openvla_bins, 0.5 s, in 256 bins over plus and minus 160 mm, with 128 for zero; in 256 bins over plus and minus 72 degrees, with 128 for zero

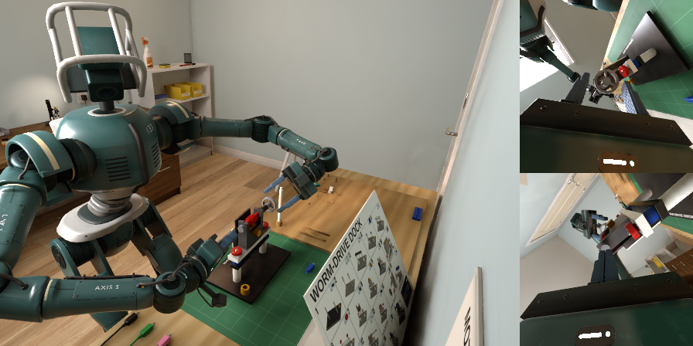R -69 158 775, 51 -35 78, -45 67 59, 0. L 43 79 931, -79 58 -19, 59 81 -1, 58. Base. Camera 637, 3 -91 -42

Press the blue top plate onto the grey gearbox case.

128 128 128 128 128 128 12 140 119 135 128 128 128 135 128 128 128
